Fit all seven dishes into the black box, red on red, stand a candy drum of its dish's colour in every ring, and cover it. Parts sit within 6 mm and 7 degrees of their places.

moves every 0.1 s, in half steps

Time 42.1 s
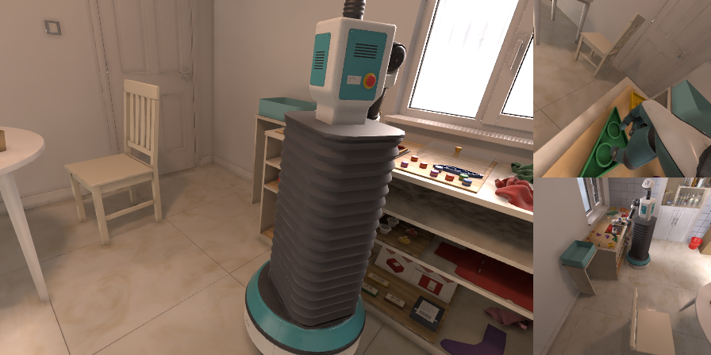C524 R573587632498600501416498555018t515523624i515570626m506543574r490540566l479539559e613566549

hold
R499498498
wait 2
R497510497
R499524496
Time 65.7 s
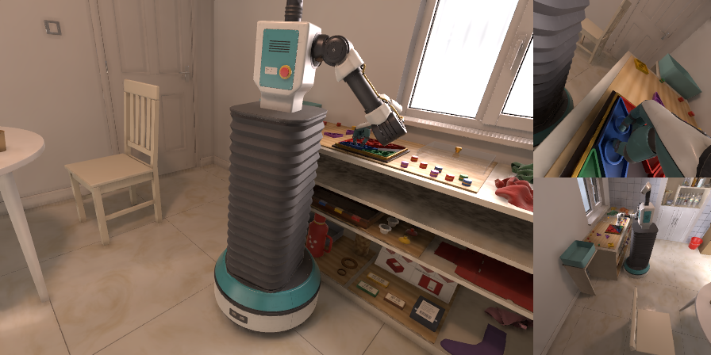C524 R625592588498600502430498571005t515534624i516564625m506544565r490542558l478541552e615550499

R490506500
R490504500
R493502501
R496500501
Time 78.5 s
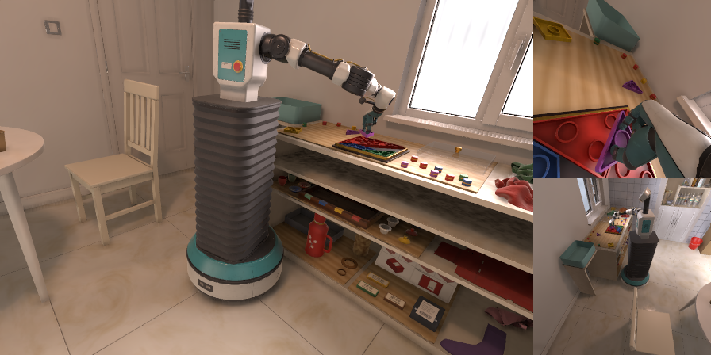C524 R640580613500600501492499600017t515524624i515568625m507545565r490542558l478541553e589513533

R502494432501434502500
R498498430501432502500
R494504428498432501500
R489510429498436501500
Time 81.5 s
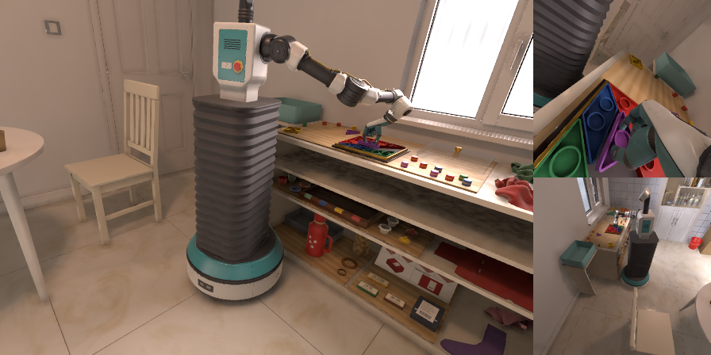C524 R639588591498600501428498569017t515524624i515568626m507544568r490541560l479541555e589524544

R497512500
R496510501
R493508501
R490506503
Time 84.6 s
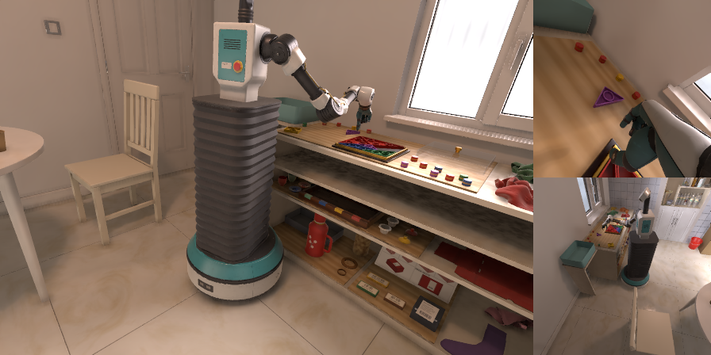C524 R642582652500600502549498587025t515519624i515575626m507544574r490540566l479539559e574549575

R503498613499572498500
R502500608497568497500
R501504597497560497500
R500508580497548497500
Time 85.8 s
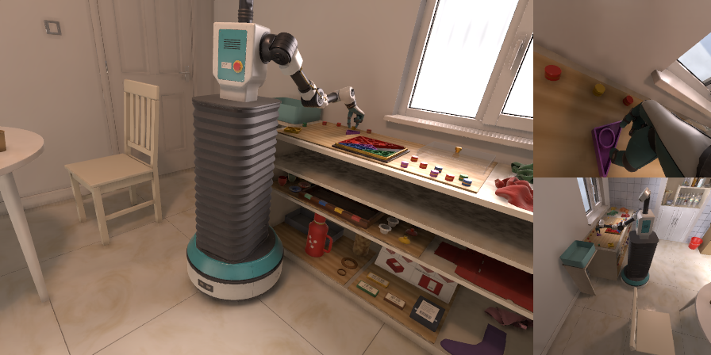C524 R643587680502600501590498543025t515519624i515575626m507544574r490540566l479539559e562541614

R497512500
R497524500
R496532498
R497526500
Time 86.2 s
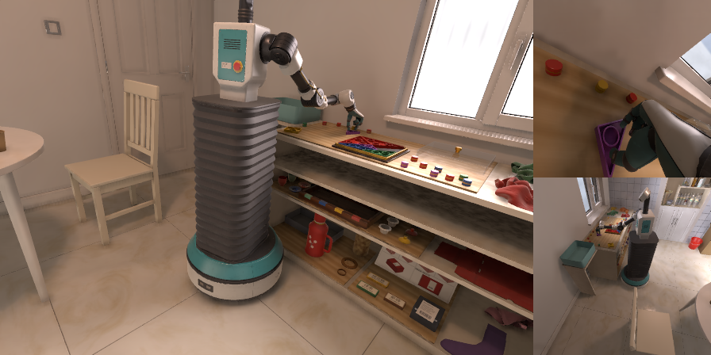C524 R643591680501600500590498543025t515519624i515575626m507544574r490540566l479539559e562541614

R497522500
R497514500
R496510498
R496504498
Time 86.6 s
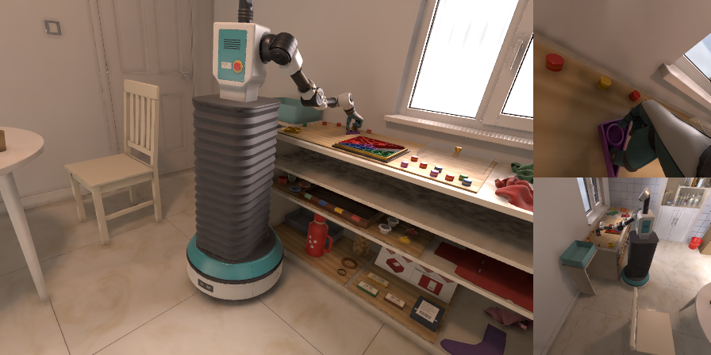C524 R643595681502600501590498543025t515519624i515575626m507544574r490540566l479539559e561541615

hold
hold
R499502498t500505500i500493499
hold
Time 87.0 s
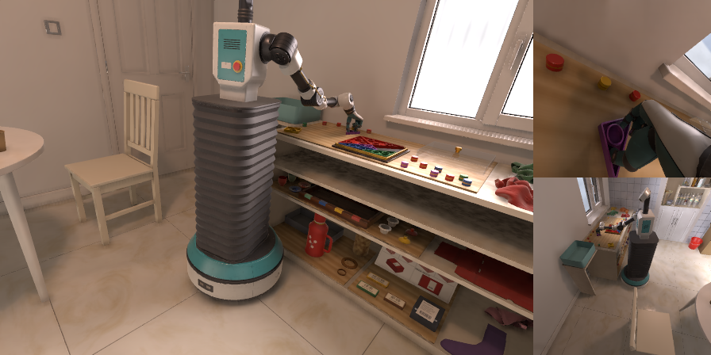C524 R643595681501600501590498543023t515520624i515571625m507544574r490540566l479539559e562540615

Ri500494500
Rt500505500i500501500
Ri500501500
Rt500504500
Rt501500500i500499500
Rt501504499i501495499r500500499l500500499
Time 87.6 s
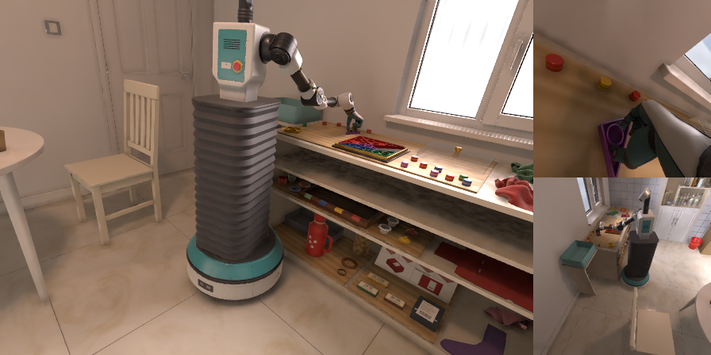C524 R643595681501600501590498543019t515524624i515571625m507544574r490540566l479539559e562540615

R497498497t501507498i501492498m500500497r500500497l500500497
R496480495
R498458494t500506499m500500497r500500497l501500497
R505428478502498499500t500504500i500496500m500500497r500500497
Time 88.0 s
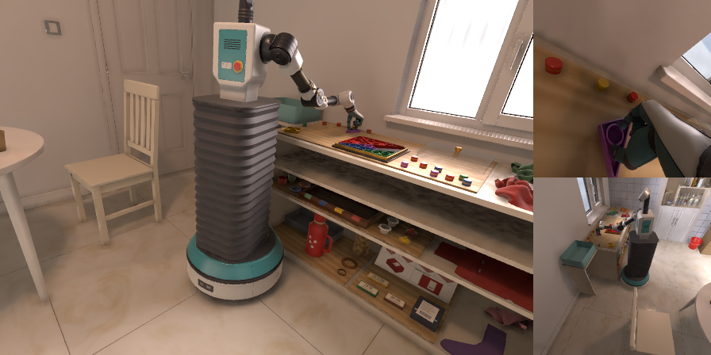C524 R643591680502600501590498543017t515524624i515569625m507544570r490540562l479539556e562541614

R515418452502494499500t500503500i500497500m500500497l500501498
R529430415500490500500r500501498
R538454387500488500500
R545478371500486500500t500505499i501495499
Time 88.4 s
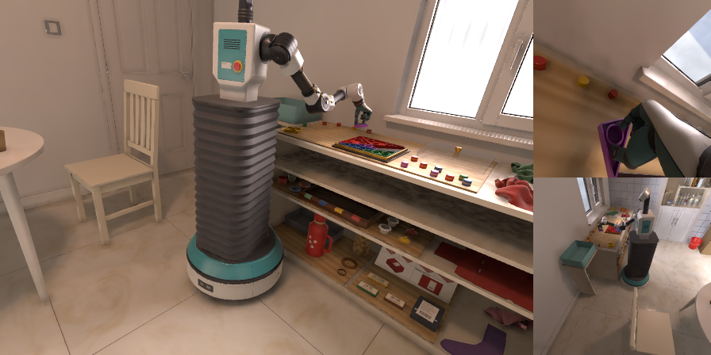C524 R649580663502600501587498549017t515524624i515569625m507544568r490541560l479540554e567546601

R547490367500486500500t500506499i501494499m500500499
R547494367498486501500t500505499i501495499
R546494368500486500500
R545494371500484500500m500500501
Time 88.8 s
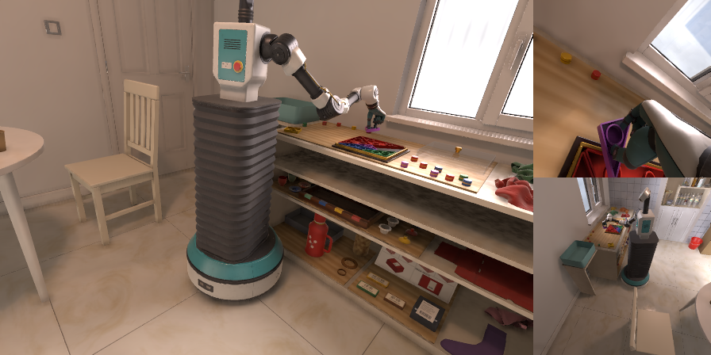C524 R659580638502600501582498557017t515524624i515569625m507544567r490541560l479540554e577547575

R547496367500484500500
R547496367501486502500
R546496368501486502500
R547496370500486500500
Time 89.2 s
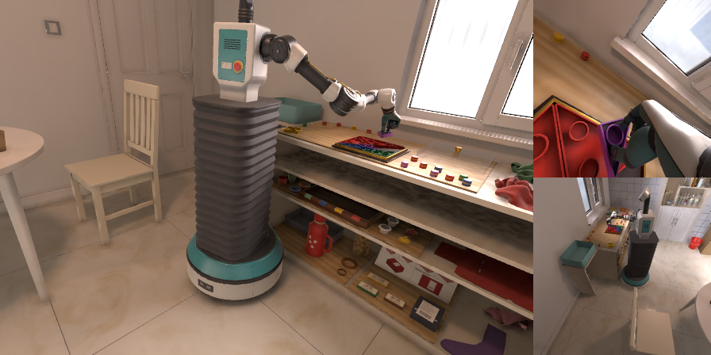C524 R668580612501600501576498565017t515524624i515569625m507544568r490541560l479540554e584535549

R545498371500486500500
R538508390500488500500
R529518415500490500500
R515526449
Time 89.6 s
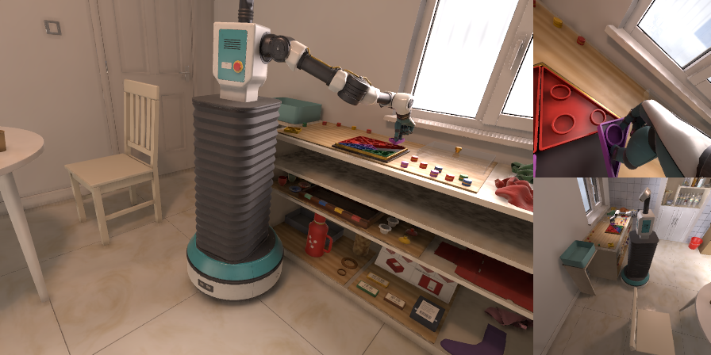C524 R676583593501600501570498571017t515524624i515569625m507544568r490541560l479540554e588521538

R506526475
R499518493
R496510498
hold
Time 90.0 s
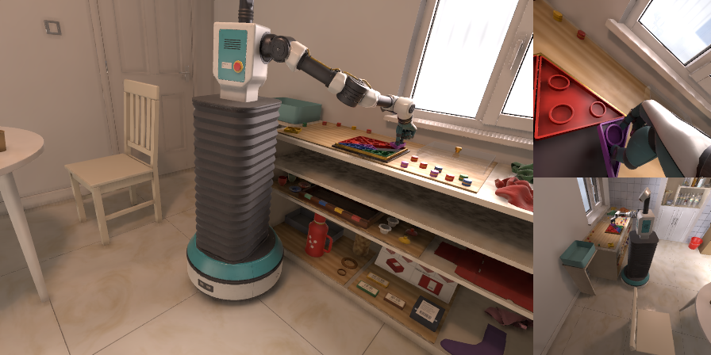C524 R677587591501600501570498571017t515524624i515569625m507544568r490541560l479540554e587523539

hold
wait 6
R496500501
R495504504500502500500
R495510504
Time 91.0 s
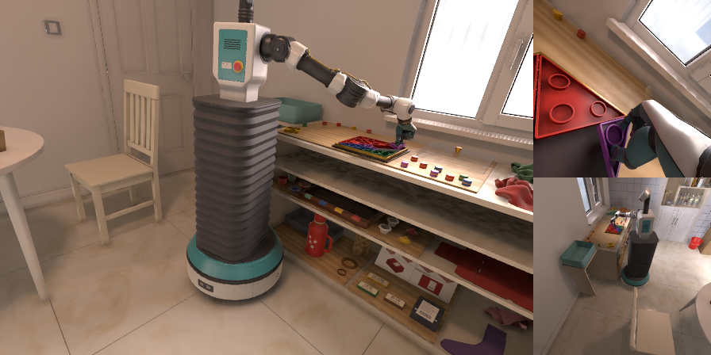C524 R677587591501600501570498571017t515524624i515569625m507544568r490541560l479540554e587524540

R496512501
R496512498
R497510500
R498508501
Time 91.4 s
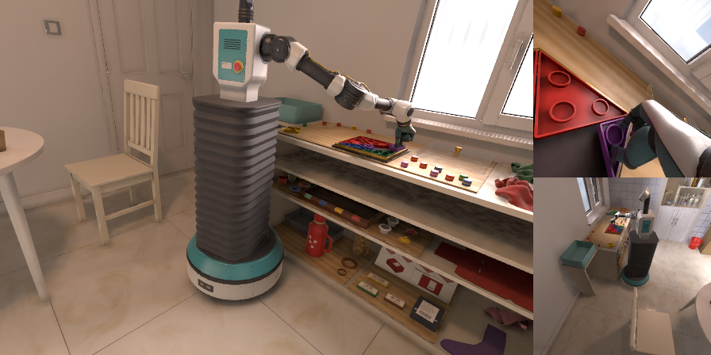C524 R677591591501600501571498571017t515524624i515569625m507544568r490541560l479540554e587527542

R501508502
R506504501
R505502503
R501502502
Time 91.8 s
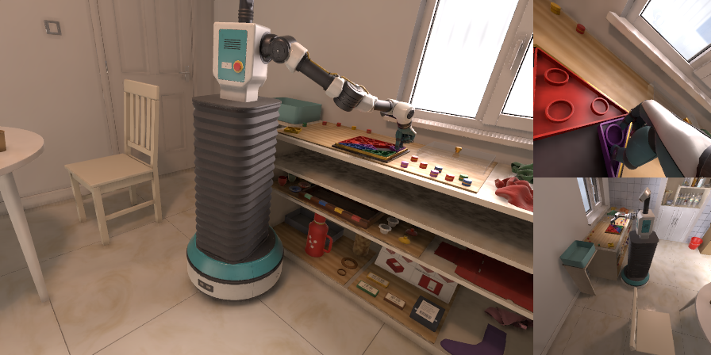C524 R678592591501600501571498571017t515524624i515569625m507544568r490541560l479540554e587529546

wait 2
Rt501504500i500497500
R497496500t500501500i500499500
R497494500t500499500i500501500
R497492500t500496500i500503500
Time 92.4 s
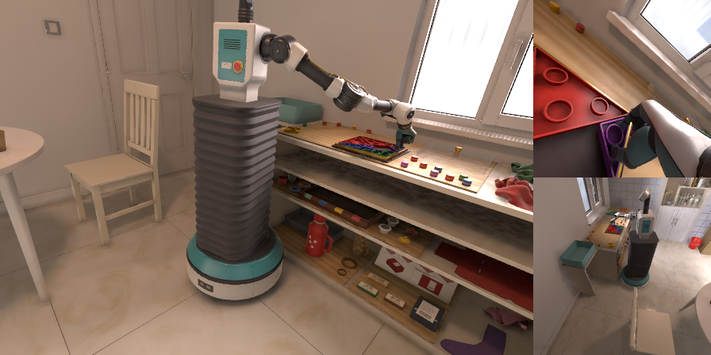C524 R678593591501600501571498571018t515524625i515570626m507544568r490541560l479540554e587529547

R496482501t500495500i500505500
R496466501t500495500m500500503r500500502l500500502
R492442506502498499500i500503500m500500504r500499503
R484422515502494499500m499500504
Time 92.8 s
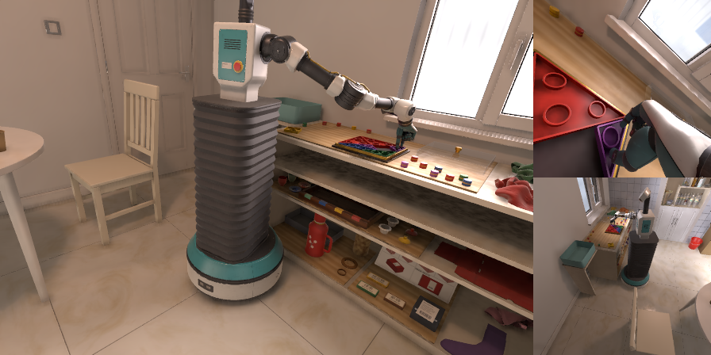C524 R678589592501600501571498571025t515519624i515575626m507544570r490541561l478540555e588526543

R464416542500486500500m499500503r500500502l500500502
R446422567500476500500r500500502
R428444586500468500500r500500502l500500502
R416464593500464500500m500500501r500500502
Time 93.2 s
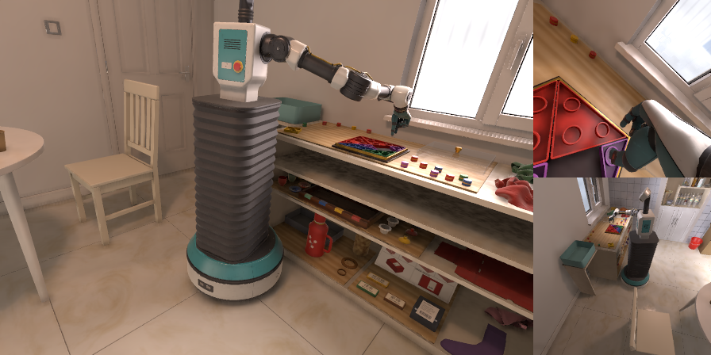C524 R672575601502600502562498578027t515518624i515576626m506544573r490540564l478540558e589517537

R407482592500462503500l501499502
R401490587501460502500
R396496581501460502500
R391496572500460500500
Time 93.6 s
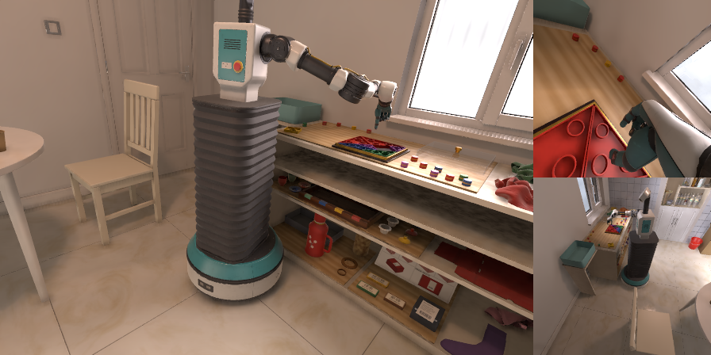C524 R654572618501600502540498591027t515518624i515576626m506544574r490540566l479539560e588521538

R386496566500460500500
R381496560500460500500
R379498551501460502500
R377498542501460502500
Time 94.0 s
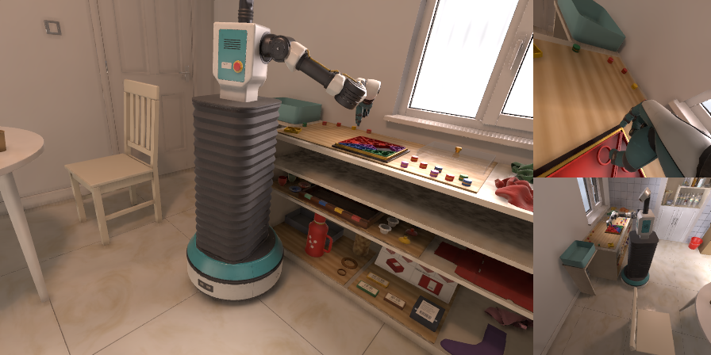C524 R629572632501600502512498599027t515518624i515576626m506544574r490540566l479539560e586527539

R374498532501460502500
R372498526500462500500
R389496518500468500500
R408496513498474501500
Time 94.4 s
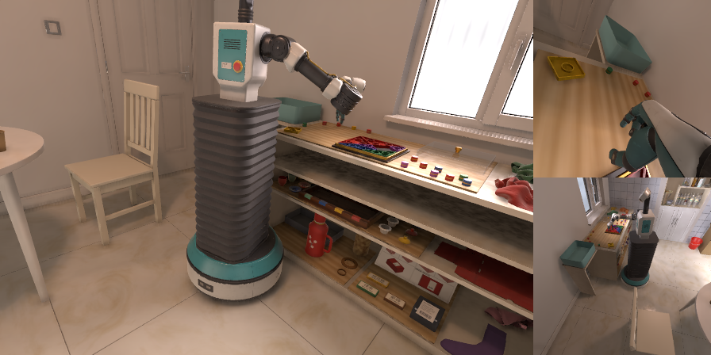C524 R606572637501600502487498599027t515518624i515576626m506544574r490540566l479539560e583532538

R435498506500482503500
R457498504501488502500
R476498502
R487498503500498500500
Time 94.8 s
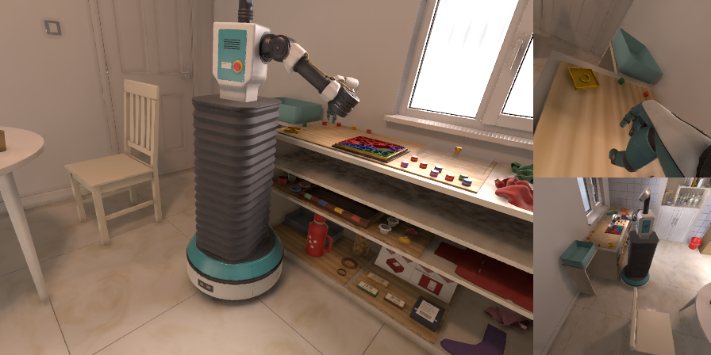C524 R597572638500600502477498597027t515518624i515576626m506544574r490540566l479539560e581534538

hold
hold
R498496501
hold
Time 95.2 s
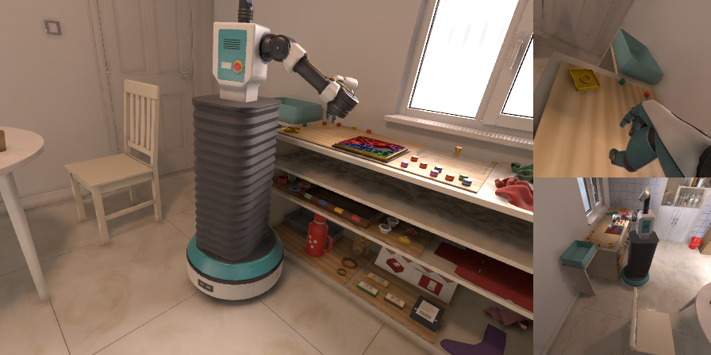C524 R596572638500600502477498597027t515518624i515576626m506544574r490540566l479539560e580535539

hold
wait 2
R500498503
hold
hold
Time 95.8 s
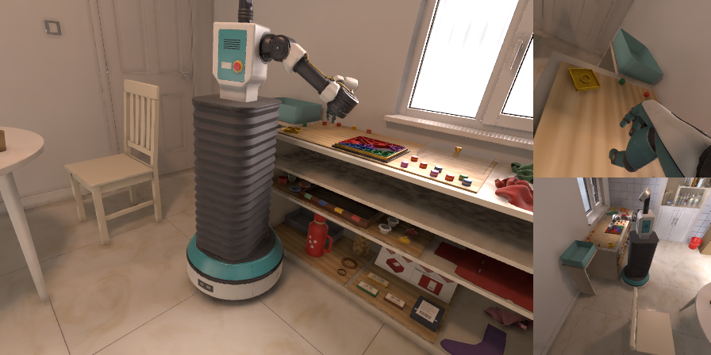C524 R596572638500600502477498597027t515518624i515576626m506544574r490540566l479539560e580535539

hold
B500501500
B502508500
B507522500
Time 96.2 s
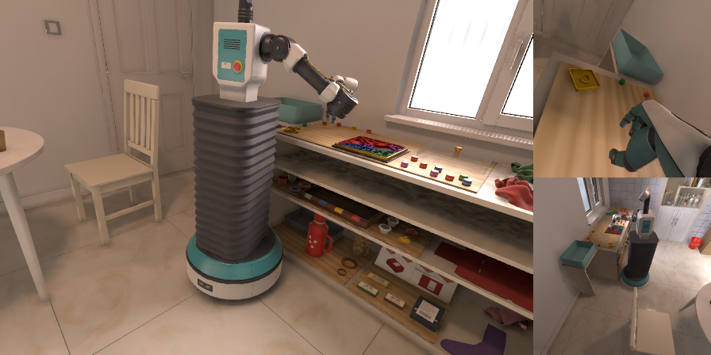C524 R596572639499600502477498597027t515518624i515576626m506544574r490540566l479539560e579535540

B511537500
B514549501
B516555501
B516553501
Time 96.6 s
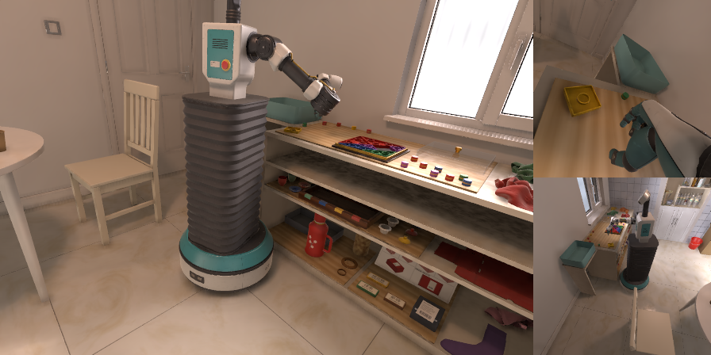C524 R578571656500600502477498597027t515518624i515576626m506544574r490540566l479539560e565536554

B514547500
B510536500
B506520500
hold
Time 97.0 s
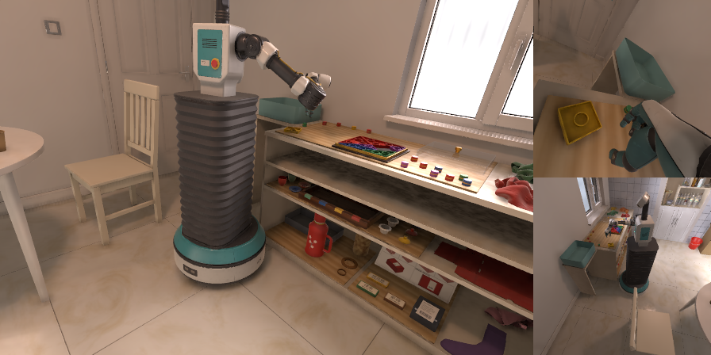C524 R569572666500600502477498597027t515518624i515576626m506544574r490540566l479539560e554535565

hold
hold
hold
hold
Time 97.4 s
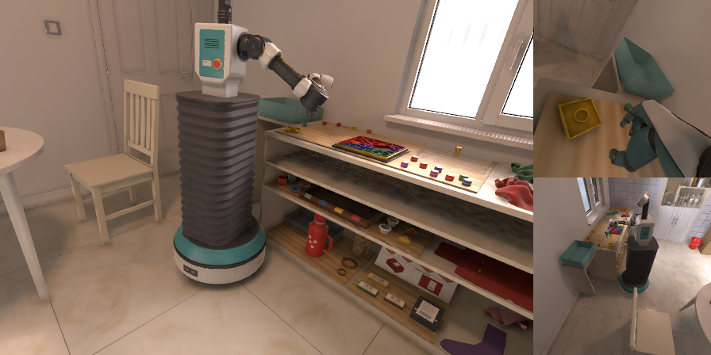C524 R571572664499600502477498597027t515518624i515576626m506544574r490540566l479539560e554535565

hold
hold
hold
hold
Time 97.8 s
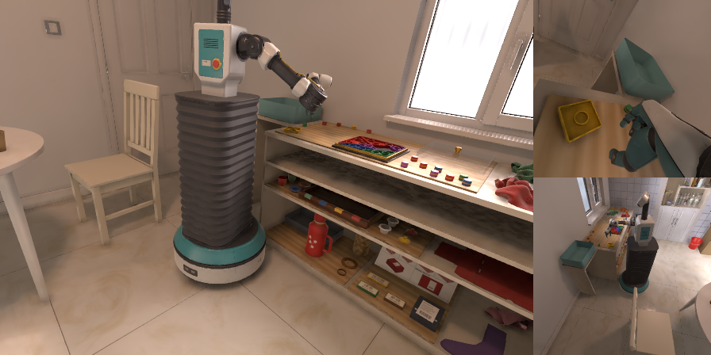C524 R570572665500600502477498597027t515518624i515576626m506544574r490540566l479539560e554535565

hold
hold
R481496505t500496500i500504500
R462496507
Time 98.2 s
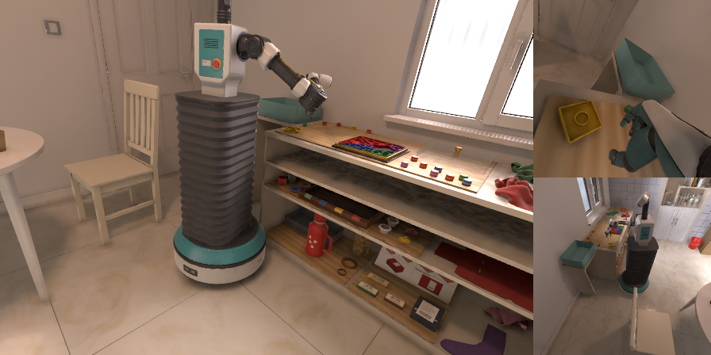C524 R568572665500600502477498597030t515516624i515578626m506544574r490540566l479539560e554536565

R439498510500498500500
R426502513
R419522514
R422542514498498501500
